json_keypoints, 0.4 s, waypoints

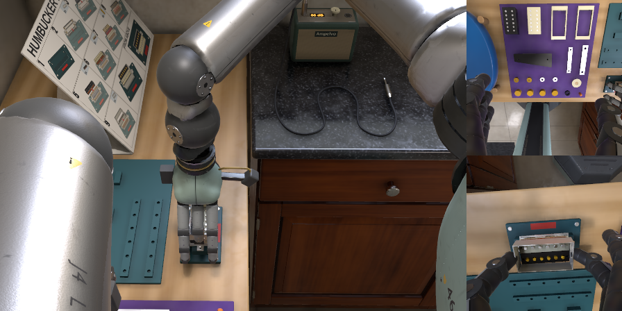R 418 -331 54, 0 1 -100, -9 100 1, 68, tips 0 -44 145, 23 78 145, 0 42 146, -23 78 145. L 485 -28 256, 0 0 -100, 0 -100 0, 126, tips 0 76 145, 23 -74 147, 0 -74 147, -23 -74 147. Base. Camera 311 150 769, 7 -66 -75, -100 -10 0
{"right": {"points": [417.6, -331.5, 173.7, 422.1, -374.7, 53.4, 413.8, -286.7, 54.0], "thumb": [0.0, -44.1, 145.3], "index": [23.0, 78.3, 144.6], "middle": [0.0, 42.0, 146.5], "ring": [-23.0, 78.0, 145.0]}, "left": {"points": [484.9, -27.8, 376.2, 484.7, -100.6, 256.0, 484.6, 45.5, 256.4], "thumb": [0.0, 75.7, 144.9], "index": [23.0, -74.1, 146.5], "middle": [0.0, -74.1, 146.5], "ring": [-23.0, -74.1, 146.5]}, "base": [0.0, 0.0, 0.000]}

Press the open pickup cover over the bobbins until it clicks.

{"right": {"points": [418.4, -325.7, 175.2, 422.3, -365.3, 56.2, 415.5, -292.3, 54.2], "thumb": [0.0, -36.7, 144.9], "index": [23.0, 78.9, 144.5], "middle": [0.0, 31.3, 145.6], "ring": [-23.0, 78.0, 145.1]}, "left": {"points": [485.1, -27.7, 376.1, 484.9, -100.6, 256.0, 484.9, 45.5, 256.2]}, "base": [-0.1, 0.1, 0.000]}
